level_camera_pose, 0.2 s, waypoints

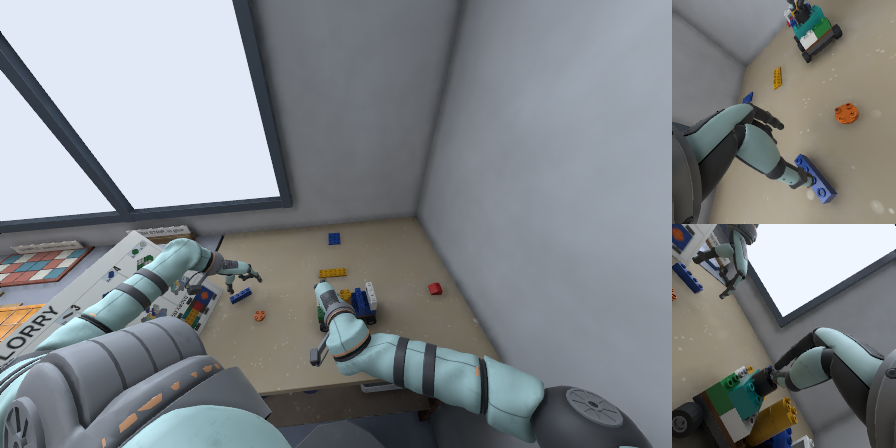R -55 509 342, -5 81 58, -41 -55 73, 0, tips 12 31 104, 14 47 106, 5 36 62. L -306 563 417, -1 100 0, -89 -1 -46, 50, tips 13 3 104, 13 -82 105, 5 -36 62. Base. Head 40 35. Camera 622, -3 63 78, 100 5 0
R486627335495581558459445573000t500500500i500500500m500500500 L423641354499600500411499454050t500500500i500500500m500500500 B500500500 E500500

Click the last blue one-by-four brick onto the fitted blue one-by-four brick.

R486628336495581558459445573013t503485502 L417643353500600500417500444050
